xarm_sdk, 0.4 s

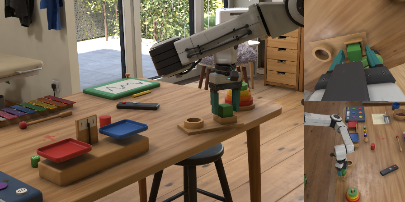R 698 -172 56, 0 0 -100, -43 -90 0, 66. Camera -252 1137 549, 67 -69 -27, -72 -69 -4
arm.set_servo_cartesian([697.7, -172.5, 55.8, -179.9, -0.1, -25.4])
arm.set_gripper_position(596)

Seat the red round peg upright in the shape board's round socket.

arm.set_servo_cartesian([720.8, -144.5, 105.9, -179.8, 0.0, -25.4])
